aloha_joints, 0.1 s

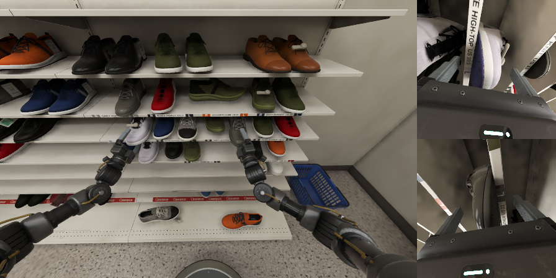R joints 31 26 -61 91 41 -14 -58, 687 -168 881, 97 19 16, 16 3 -99, 110. L joints 27 50 -54 87 34 1 -34, 680 394 887, 97 -19 17, -16 4 99, 110. Torso joints 672. Base. Head 0 42. Camera 134 0 1375, 74 0 -67, 0 -100 0
[0.473, 0.872, -0.951, 1.511, 0.598, 0.010, -0.586, 1.00, 0.533, 0.454, -1.064, 1.580, 0.723, -0.239, -1.019, 1.00, 0.672, 0.000, 0.000, 0.000, -0.001, 0.733]

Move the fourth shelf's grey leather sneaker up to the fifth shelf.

[0.503, 0.864, -0.953, 1.486, 0.560, 0.001, -0.579, 1.00, 0.555, 0.449, -1.055, 1.561, 0.687, -0.268, -0.995, 1.00, 0.672, 0.000, 0.000, 0.000, 0.000, 0.733]
